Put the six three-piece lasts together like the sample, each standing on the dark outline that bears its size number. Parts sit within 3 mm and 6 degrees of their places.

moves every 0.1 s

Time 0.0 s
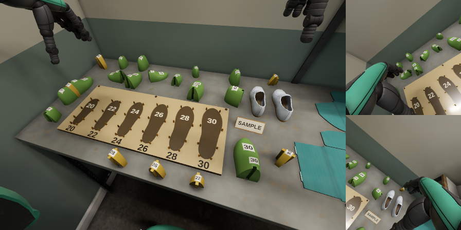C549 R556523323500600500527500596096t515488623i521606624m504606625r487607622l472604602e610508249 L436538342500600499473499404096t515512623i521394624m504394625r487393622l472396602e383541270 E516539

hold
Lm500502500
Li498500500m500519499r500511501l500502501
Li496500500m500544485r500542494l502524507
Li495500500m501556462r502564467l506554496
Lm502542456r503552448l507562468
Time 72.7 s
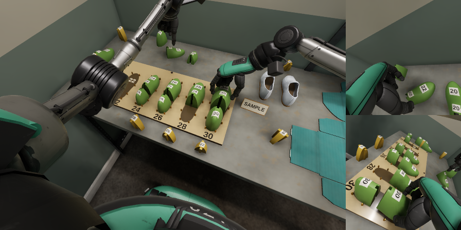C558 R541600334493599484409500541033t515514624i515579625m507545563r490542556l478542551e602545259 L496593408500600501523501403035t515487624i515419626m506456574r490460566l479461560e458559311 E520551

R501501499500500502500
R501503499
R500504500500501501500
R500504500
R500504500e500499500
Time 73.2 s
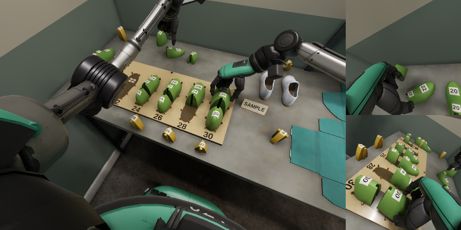C558 R541602334491598484409498542033t515514624i515579625m507545563r490542556l478542551e602546259 L496593407500600501523501403035t515487624i515419626m506456574r490460566l479461560e457559311 E520551

R500504499e500498501
R500504499
R500504500
R500504500
R499505500
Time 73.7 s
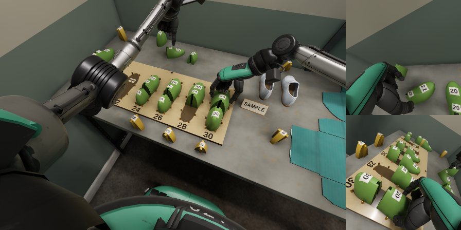C558 R541605334491598484409499542033t515514624i515579625m507545563r490542556l478542551e602546259 L496593407500600501523501403035t515487624i515419626m506456574r490460566l479461560e457559311 E520551

hold
R500499500
R500499499
hold
hold
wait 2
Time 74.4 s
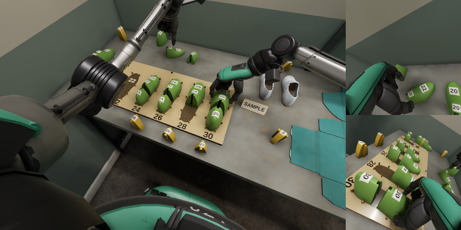C558 R541605334491598484409499542033t515514624i515579625m507545563r490542556l478542551e602547259 L496593407500600501523501403035t515487624i515419626m506456574r490460566l479461560e457559311 E520551

Rt503529494i503470493r500501499 L500501500
Rt501514498i501485498r500501500 L500511501499500500500
Rt500499500i501500500r500499500 L500522501
Ri501501500r500499500 L500530501499500499500
R500497500t500499500i500502500 L500531500t500497500i500503500
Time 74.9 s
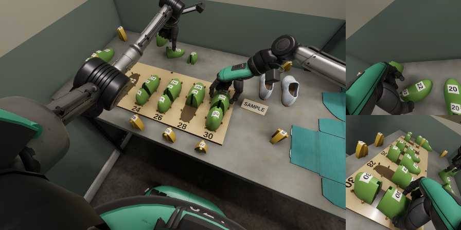C558 R541605334491598484409499542036t515512624i515581626m507545563r490542556l478542551e602547259 L496600408501600500523500403035t515487624i515419626m506456574r490460566l479461560e458560310 E520551

R500489500t500499500i500502500 L500527500t500492500i500508500
R500480500t500497500i500503500 L501520500t500488500i500512500
R500470499t500491500i500508500m500499505r500499504l500500502 L500510500t500489500i500513500
R497464497t500503500i500497500m499499512r500499510l501497508 L500504500t500490500i500506500
R484469487502501499500r500499509 Lt501498499i501505498
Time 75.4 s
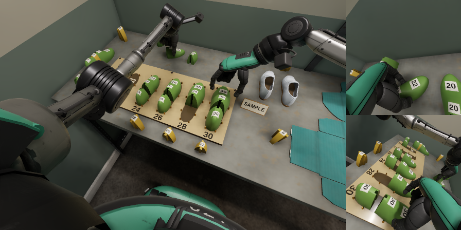C558 R540593333491598485409498542040t515509625i515584626m506543570r490540563l479540556e604543259 L496608408501600500523500403020t515478625i515429626m506457574r490460566l479461560e459561310 E520551

R468478476503502498500t501515499i501486499m500500504r500500504l501499504e510487494 Lt501489497i502514496m500500498r500500497l500500498
R457490468503504497500t500502500i500500499m500500502r500500502l500500502e509489494 Lt502481494i503522493m500500497
R454495466504505497500t500502500i500497500e505491497 Lt502478494i503522493m500500497r500500497l501500497
R452499464504505497500t500497500i500503500e501494500 Lt502478494i503523493m500500497r500500497l501499497
R452499464505505498500e497494505 Lm500500497r500500497
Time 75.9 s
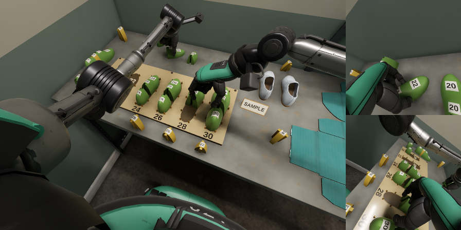C558 R519589318495600492412500548030t515516624i515578625m506544574r490540566l479539559e607538257 L496609408501600500523500403018t515477624i515431625m506456570r490460562l479461556e460561310 E520551

R452500464505505498500i500501500 Lm500500497r500500497l500500498
R454501465504505497500 L500499499t502478494m500500497r500500497l500500498
R457502468504504497500 L500493499
R463505473503503498500 L500484500m500500497r500499497l500499498
R472509479502503499500 L499472500
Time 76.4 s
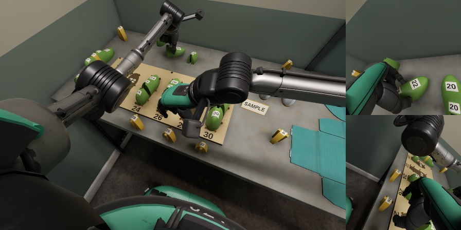C558 R499589304499600499416500554032t515515624i515579625m506544574r490540566l479539560e600537263 L496606408501600500523499403018t515477624i515432625m507456566r490460559l479460553e459561309 E520551

R481512485501502499500 L498464498
R490509492501501499500 L494458492m500499498r500499499l500499498
R496504497 L489458483
L479466471
L471478461r499499499e462522486
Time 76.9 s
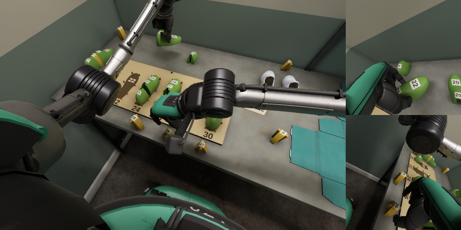C558 R494593300500600500417500555032t515515624i515579625m506544574r490540566l479539560e596540266 L492588402501600501523500403019t515477624i515432625m507455563r490459557l478459551e452563309 E520551

L466490455
L465497454
L465501453498498500500
L465501453498495500500
L466500453499489500500
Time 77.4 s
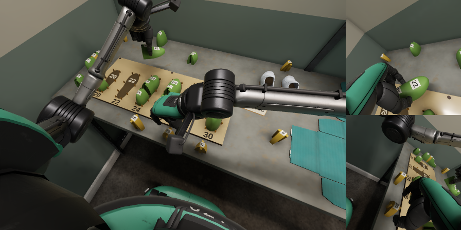C558 R494593300500600500417500555032t515515624i515579625m506544574r490540566l479539560e597540266 L475585379501600500526500403019t515477624i515432625m507455563r490458556l478459551e432575297 E520551

L467500455499483501500
L468500457499480501500
L471501461499480500500
L477501469499484500500e487506485
L484498480500488500500e471487498
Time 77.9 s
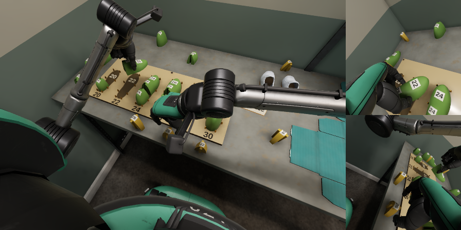C558 R494593300500600500417500555032t515515624i515579625m506544574r490540566l479539560e597540266 L460585358501600501554500416019t515477624i515432625m507455563r490458556l478459551e423581285 E520551

L487499484499490500500e449461509
L485500484499490500500e448454509
L480501478498487500500e452452504
L475500472499484500500e455448499
L478499483499481500500e467446505
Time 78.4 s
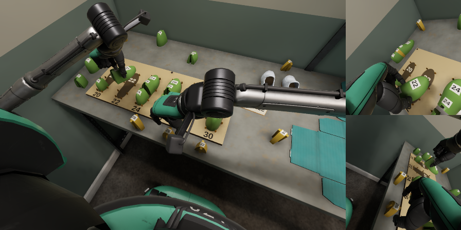C558 R494593300500600500417500555032t515515624i515579625m506544574r490540566l479539560e597540266 L451585348500600501571500429019t515477624i515432625m507455563r490458556l478459551e399560287 E520551

L487500504499480500500e488455517
L498504526499479499500e510470529
L507512537500480500500e523485533
L511520533500484500500e526495528
L508528520500488500500e520504516
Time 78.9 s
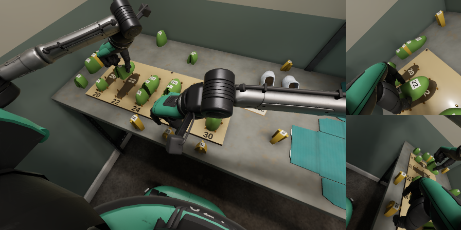C558 R494593300500600500417500555032t515515624i515579625m506544574r490540566l479539560e596540266 L451591360500600500590500455019t515477624i515432625m507455563r490458556l478459551e403547299 E520551

L503529507500493499500t501477493r500499499l500499500e510508505
L500525501
L499516500
L500507500
hold
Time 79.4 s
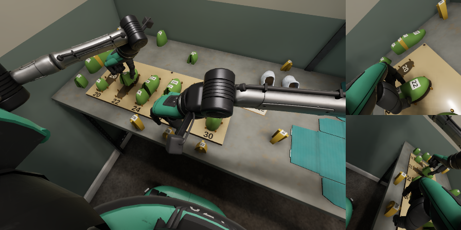C558 R494593300500600500417500555032t515515624i515579625m506544574r490540566l479539560e597540266 L452600361501600500591499459019t514477624i515431625m507455563r490457556l478458551e406550300 E520551

hold
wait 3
L500500499501499500500
hold
L500500499502499501500
L500500499
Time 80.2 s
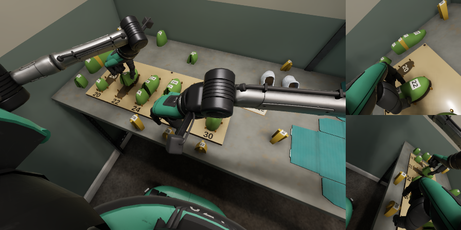C558 R494593300500600500417500555032t515515624i515579625m506544574r490540566l479539560e597540266 L452601361501600502592500460019t514477624i515431625m507455563r490457556l478458551e406550300 E520551

L500501499501499500500
L500502499501499500500
L500503499501499500500
L500505499
L500505500
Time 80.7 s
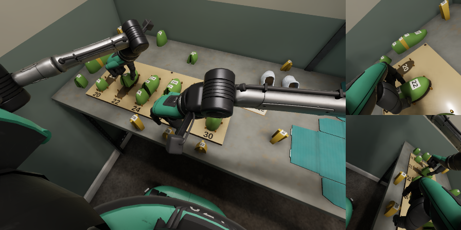C558 R494593300500600500417500555032t515515624i515579625m506544574r490540566l479539560e597540266 L452602360500600503592501461019t514477624i515431625m507455563r490457556l478458551e406551300 E520551

L500505500
L500505500
L500505500
L500505500
L500505499
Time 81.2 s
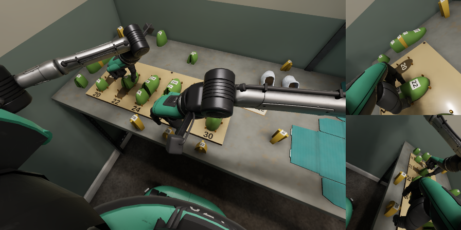C558 R494593300500600500417500555032t515515624i515579625m506544574r490540566l479539560e597540266 L452605360500600503592501461019t514477624i515431625m507455563r490457556l478458551e406552300 E520551

L500504499
hold
L500499500
hold
Lt503478494
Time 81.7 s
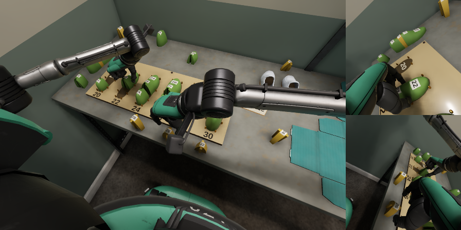C558 R494593300500600500417500555032t515515624i515579625m506544574r490540566l479539560e597540266 L452605360501600503592501461018t514477624i515431625m507455563r490457556l478458551e406552299 E520551

hold
hold
hold
R499509501500499500500 Lt501489498i501511498
R498518502500498500500 Lt499500500i500501500
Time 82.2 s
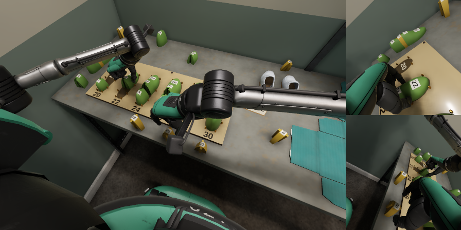C558 R494595300501600500416500555032t515515624i515579625m506544574r490540566l479539560e596540266 L452605360501600503592501461019t514477624i515431625m507455563r490457556l478458551e406552300 E520551

R498524502 Lt500501500i500499500
R499524501t500503500i500498500 L500498500t500501500i500499500
R500521500t500509500i500492500 L500491499t500502500i500498500
R500515500t500512500i500488500 L500482499t500502500i500498500
R500508500t500511500i500489500 L499473499t500507500i500492500m500501504r500501504l501502503
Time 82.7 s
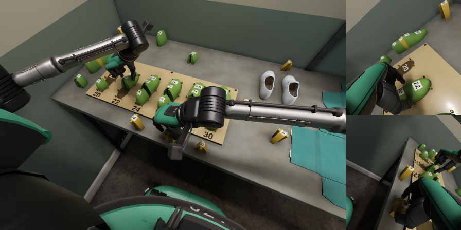C558 R494605301501600500416500554019t515524624i515571625m506544574r490540566l479539560e595546265 L452601360500600503592501461024t514480624i515428626m507455563r490457556l478458551e406551300 E520551

Rt500509500i500490500 L495469500499499500500t501501500i501498500m500500506l500501503
Rt500502499i500497499m500500499r500500499 L481469502497498501500t501502500i501497500m500500506r500502507l500501503
Rt501509497i502490497m500500497r500500497l500500498 L467475503496498501500m500500506l501502506
Rt502516495i503484494l501500497 L455484504495498502500m500501505r500500504
Ri502484495m500500497r500500497 L449493503494498502500r500500502l501501504
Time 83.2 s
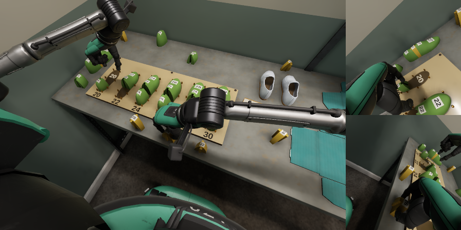C558 R494605301501600500416500554017t515525624i516569625m506544572r490540564l479539557e595546265 L438589361499600498593501464028t515483624i516423626m507457573r490459564l479461558e400545297 E520551

Rt501518496i501483496m500500497r500500497l501501497 L446497503494498502500m500500502r500500502
Rm500500497r500500497 L446499504494498502500l500500501
Ri502483496m500500497r500500497l500500498 L447500504494498502500
R500500500m500500497r500500497l500500498 L449501504494498502500r500501501
R500493500 L454502503495498501500
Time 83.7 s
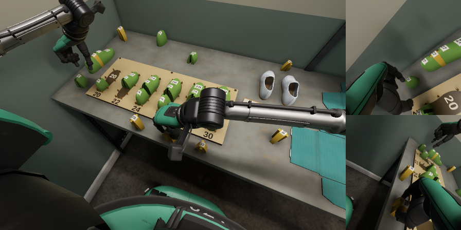C558 R494605301501600500416500554016t515525624i515569625m506544567r490540559l479540554e595546265 L411589363496599487594499467028t515483624i516423626m507456574r490460566l479461559e391538290 E520551

R500485500m500500497r500501497l500501498 L460505503496498501500
R500473501 L470508502
R501466502500499500500e503480504 L479510501498499501500
R500459510500497500500m500501498r500501499l500501499e501475506 L489508500
R499459520500496500500e497476508
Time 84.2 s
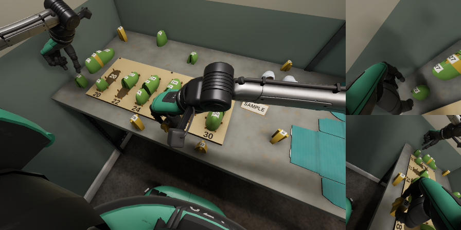C558 R494590303500600501415500552016t515525624i515569625m506544564r490541557l478541552e596539267 L400593364496598483595499469028t515483624i516423626m507456574r490460566l479461559e389536287 E520551

R497466536500495500500e490482511
R496478547500495500500r499501499l500501499e483489514
R497489554500495500500e478496514
R497497553500495501500e477501513
R497502547500495501500
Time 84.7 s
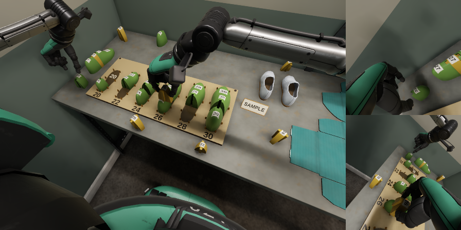C558 R492582327500600500410500544017t515525624i515569625m506545563r490542556l478542551e587534273 L400593364495598483595499469028t515483624i516423626m507456574r490460566l479461559e389536287 E520551

R497505539
R498507528501498500500
R499510518501498500500
R500508508
hold
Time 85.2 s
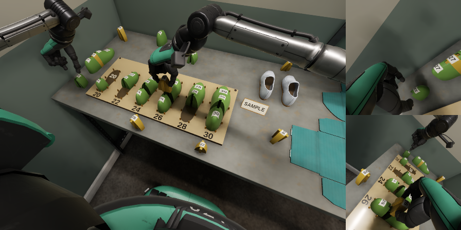C558 R491586337500600500409500541017t515525624i515569625m506545563r490542556l478542551e579537276 L400593364495598483595499469028t515483624i516423626m507456574r490460566l479461559e389536287 E520551

hold
R500500500
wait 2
R501500500
R502502500
R502504501
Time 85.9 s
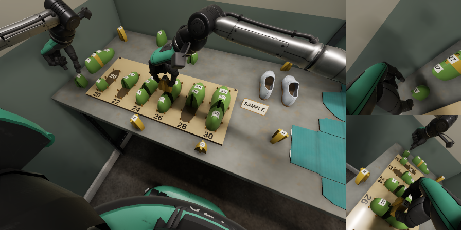C558 R492586337500600500409500541017t515525624i515569625m506545563r490542556l478542551e579537276 L400593364495598483595499469028t515483624i516423626m507456574r490460566l479461559e389536287 E520551

R501505501
R500505500
R500505499
R500506499
R500506500
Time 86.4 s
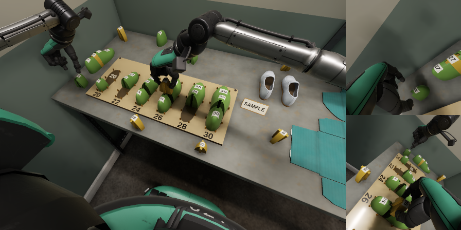C558 R492589338500600500409500541017t515525624i515569625m506545563r490542556l478542551e579539276 L400593364495598483595499469028t515483624i516423626m507456574r490460566l479461559e389536287 E520551

R500506500500499500500
R500505500
R500505500
R500505500
R500506500t503517495r500501500
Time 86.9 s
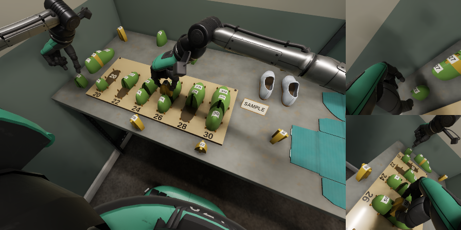C558 R492592338500600500408500540017t515525624i515569625m506545563r490542556l478542551e578540276 L400593364495598483595499469028t515483624i516423626m507456574r490460566l479461559e389536287 E520551

R500506500
R500505500
R500505500
R500505500500501500500
R500505499
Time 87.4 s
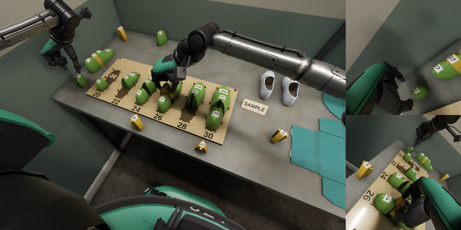C558 R492595338500600500408500540017t516525624i515569625m506545563r490543556l478542551e578542276 L400593364495598483595499469028t515483624i516423626m507456574r490460566l479461559e389536287 E520551

R500505499
R500506500
R500506500
R500505500
R500505500500501500500t501517496
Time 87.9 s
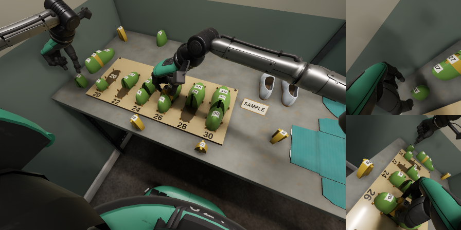C558 R492598338500600500409500541017t516525624i515569625m506545563r490543556l478542551e578543275 L400593364495598483595499469028t515483624i516423626m507456574r490460566l479461559e389536287 E520551

R500505500
R500506500
R500506500
R500506500e501500499
R500505500e501499500
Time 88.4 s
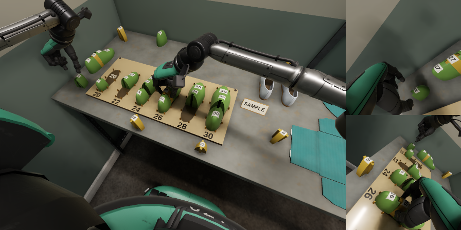C558 R492601338500600500409500541017t516525624i515569625m506545563r490543556l478542551e578544275 L400593364495598483595499469028t515483624i516423626m507456574r490460566l479461559e389536287 E520551

R500505500
R500505500
R500504500
hold
hold
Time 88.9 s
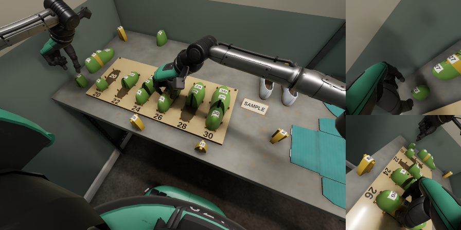C558 R492602338500600500409500541017t516525624i515569625m506545563r490543556l478542551e577544275 L400592364495598483595499469028t515483624i516423626m507456574r490460566l479461559e389536287 E520551

hold
R500500500
hold
hold
Rt500517495
R500500500
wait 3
R500502500t501512497i502488497 L500511501500499501500
R501503500t500504499i500496499 L500522502
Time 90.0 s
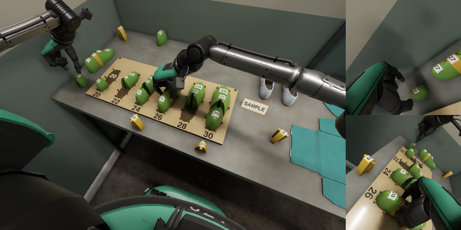C558 R492602338500600500409500541017t515525624i515569625m506545563r490543556l478542551e577544275 L400593364495598483595500469028t515483624i516423626m507456574r490460566l479461559e389536287 E520551

Rt500499500i500501500 L501531501
R501501500t500499500i500501500 L500531501t500497500i499503500
R500493500t500498500i500502500 L500527500t500492500i499509500
R501484499t500498500i500502500 L500520500t500488500i500512500
R503474498t500494500i500506500m500499502r500499502l500499501 L500510500t500489500i501513500
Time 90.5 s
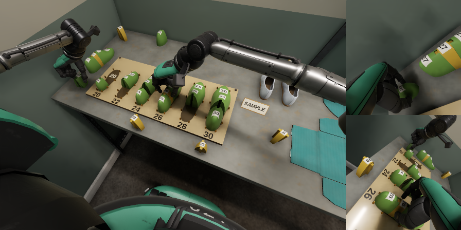C558 R492598337500600500409500542022t515522624i515572625m506545563r490543556l478542551e578543275 L400608364495598483595500470015t515475624i515432626m507456574r490460566l479461559e391541288 E520551

R507470494500501500500t500494500i500506500m500499506r500498504l500499502 Lt500490500i501507500
R518473486m500498507r500499503l501498506 Lt501498499i501506498
R530480478500502500500m500499507r500499506l501499503e537488485 Lt501489496i502514495m500500498r500499498l500499498
R539488472500503500500m500500505l501498505e544491477 Lt502481494i503522492m500500497r500500497l501500497
R543492469499503500500m500501504r500499505l501499504e545493472 Lt502478493i503522492l501499497
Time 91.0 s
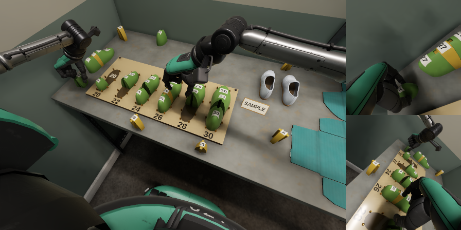C558 R505588328500600501411499545029t515517624i515577625m506543572r490541563l478539557e592538270 L400608364495598483595500470013t515474624i515435625m507456572r490460564l479461557e391541289 E520551

R544494467499503500500l501499503 Lt502477493i503522492m500500497r500500497l501499497
R544496467499503500500r500500502l500500502 Lm500500497r500500497
R542496468499503500500l500500501 Li504522492m500500497l500500498
R541497469499503500500 L500499500m500500497r500500497l500500498
R537498471 L500492500
